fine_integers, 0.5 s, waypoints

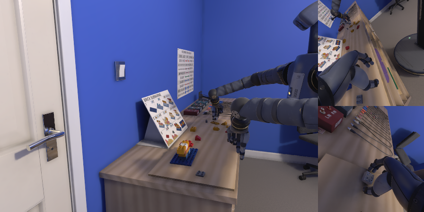R 427 -681 31, 0 0 -100, -37 -93 0, 51, tips 15 13 125, 24 80 126, 7 80 125, -10 40 66, -22 39 60. L 360 210 101, 0 0 -100, 7 100 0, 46, tips 15 -16 124, 23 -77 126, 6 -77 125, -10 -41 66, -22 -39 59. Base. Camera 496 1068 440, 21 -96 -18, -98 -21 -1
42666,-68108,3126,-30842,5917,-76,5132,1494,1347,12459,2394,7959,12554,653,7999,12528,-1002,4032,6605,-2170,3903,5963,36000,21018,10117,-1127,-31393,5,4595,1524,-1635,12423,2344,-7746,12551,574,-7713,12505,-960,-4075,6557,-2168,-3931,5921,0,0,0

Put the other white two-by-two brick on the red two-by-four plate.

42624,-68175,3133,-30841,5923,-81,3982,1498,1998,12462,2394,7241,12557,651,7324,12528,-1003,4036,6620,-2150,3903,5964,35993,21027,10117,-1125,-31393,4,4600,1519,-1647,12424,2428,-7796,12548,576,-7719,12501,-960,-4075,6565,-2155,-3933,5931,19,-2,0
